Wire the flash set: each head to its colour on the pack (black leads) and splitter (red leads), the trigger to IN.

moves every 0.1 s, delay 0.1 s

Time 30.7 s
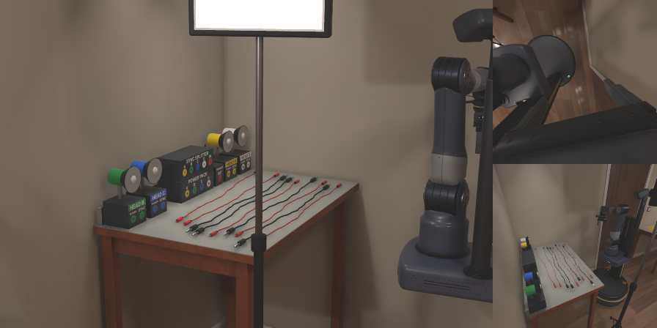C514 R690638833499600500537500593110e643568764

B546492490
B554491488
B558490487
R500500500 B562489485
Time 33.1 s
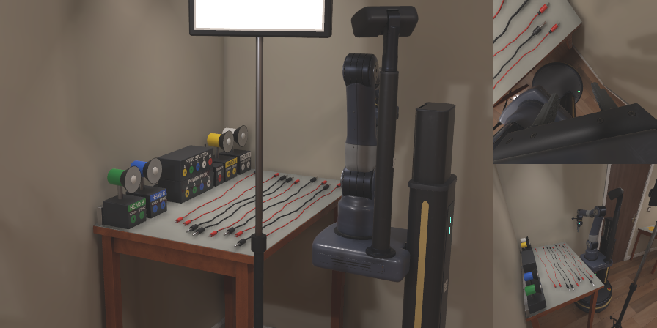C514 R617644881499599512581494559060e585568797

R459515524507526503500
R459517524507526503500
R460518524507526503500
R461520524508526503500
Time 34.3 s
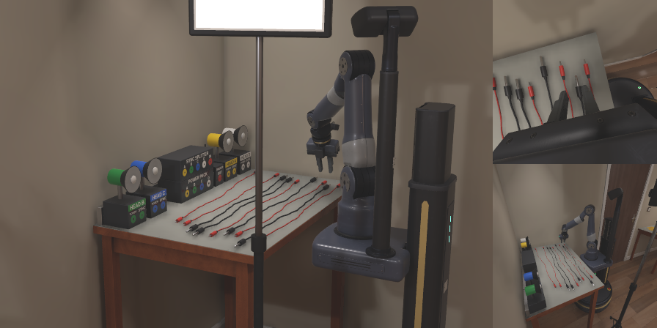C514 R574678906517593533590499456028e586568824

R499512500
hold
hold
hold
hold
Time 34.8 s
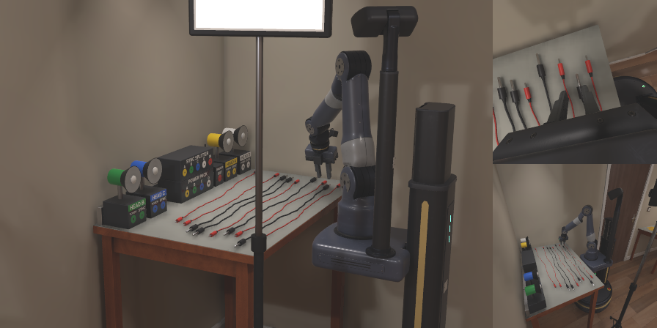C514 R573682907517593533589500455028e584569829

R501505494500501500495
R502511489500502500500
R502516491500502500500
R501519495500502500500
R500516498
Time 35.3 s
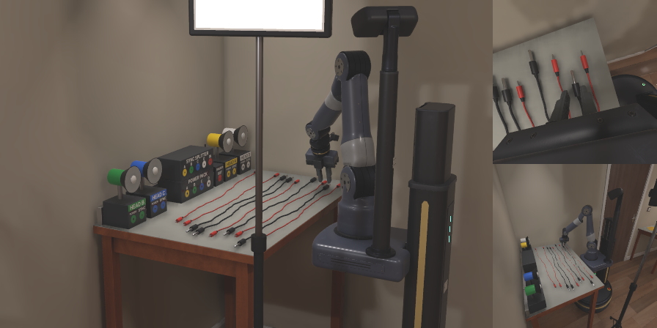C514 R574686903518593533588500453023e584570830

R500511499
R500505499
R500503500
hold
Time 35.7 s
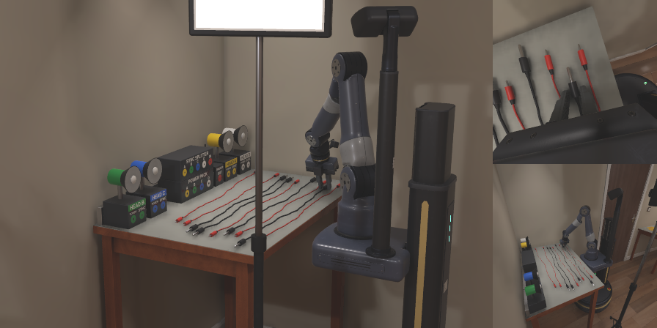C514 R574692903518593533588500452023e582571834

hold
R501499500500500500477
hold
hold
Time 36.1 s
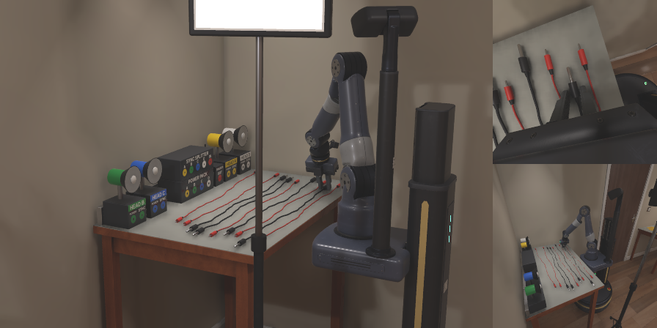C514 R574692903518593533588500452018e582571835

hold
hold
hold
R499492499
R498482499500499500500
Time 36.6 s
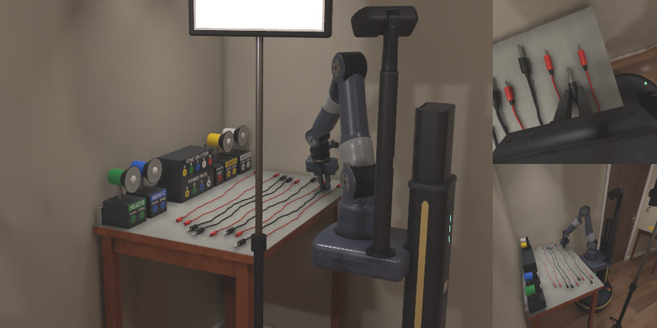C514 R574692903518593533588500452014e582571835

R496472499500495500500
R491465497500490500500
R481459494500484500500
R471456491500479500500
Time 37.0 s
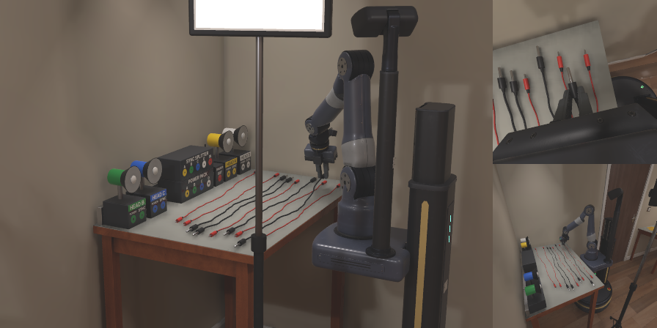C514 R571678902514593535592500462014e586568824

R461461488499478500500
R453468485499477500500
R447477483500477500500
R443484481500477501500
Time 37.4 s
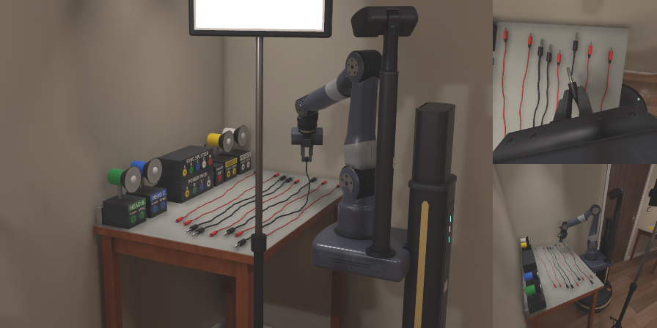C514 R552662896502593537600499496014e591567812

R442490480499477501500
R442494480499476501500
R441498480500476501500
R442501480500477500500
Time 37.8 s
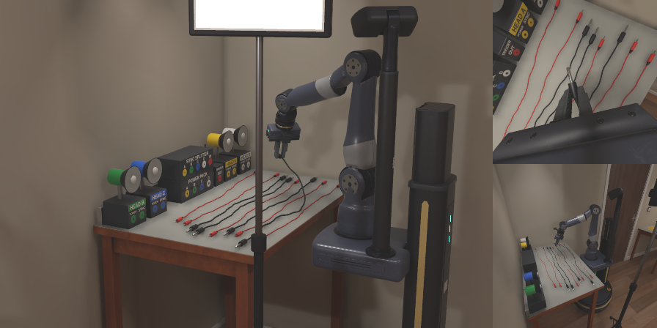C514 R527658887489593535595500531014e589567813

R440503479500477500500
R441505480500477501500
R442507480499477501500
R442510480499477501500
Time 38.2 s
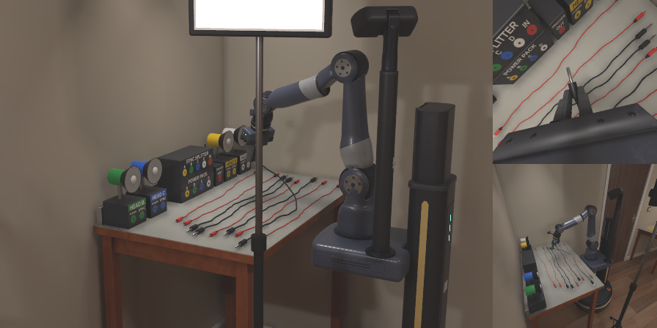C514 R501659878477593530579499562014e580568818

R443517482500477501500
R448524485500478501500
R461535491500482501500
R474545498500487500500
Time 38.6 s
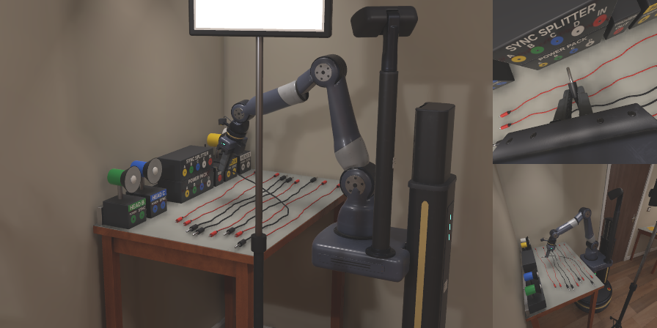C514 R477667871469593520554500584014e565572824

R483543503500493500500
R487535506
R489522507
R490511506
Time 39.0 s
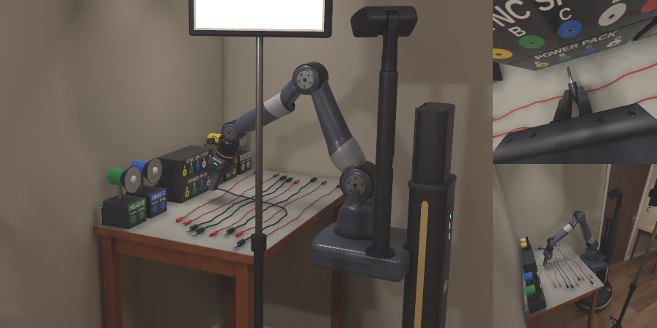C514 R470685872467593517546500589014e551579830

R493504504
hold
hold
hold
hold
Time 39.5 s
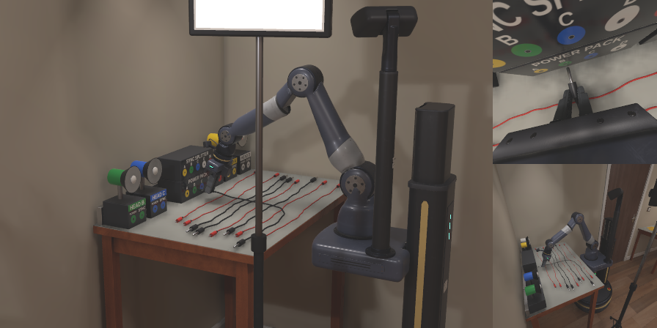C514 R467686873467593517546500589014e547581832

hold
R502499500
R502498500
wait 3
R498502499
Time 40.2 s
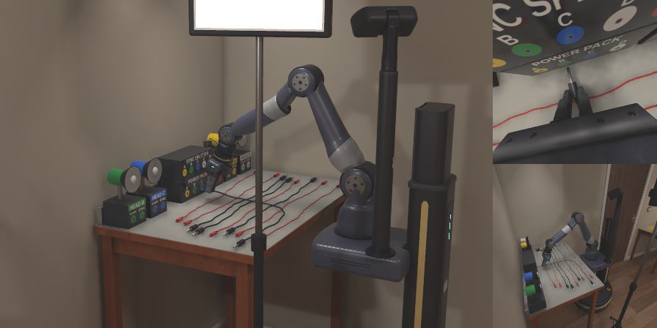C514 R467686873467593517546500589014e548581832

R496504499
R496503500
R497500501
R496499502
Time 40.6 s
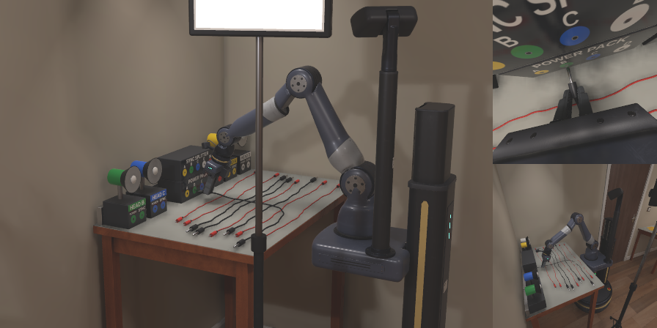C514 R466687873467593517546500589014e546582833

R495500503
R493500504
R492499505
R491499505
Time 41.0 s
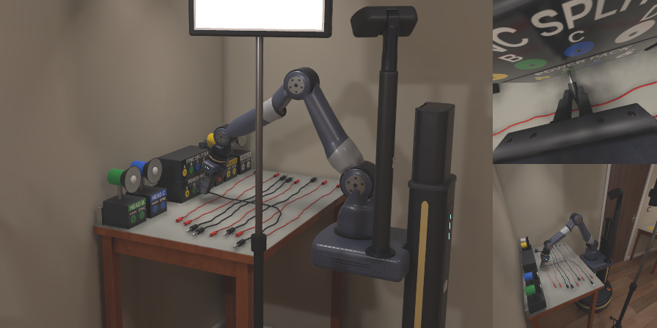C514 R463688874467593517546500589014e544584833

R490499506
R487499507
R487499508
R484499509
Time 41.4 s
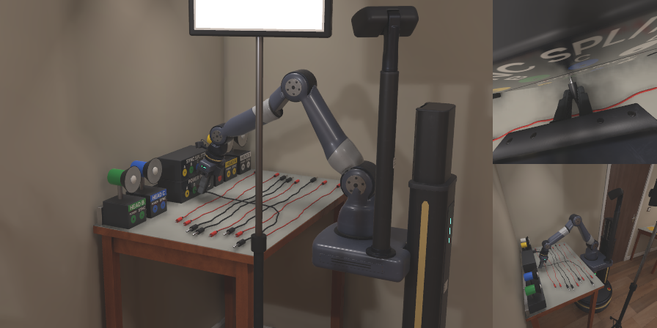C514 R460687876469594516546500589015e542586835

R482500510
R483500510
R490499506
R497499502
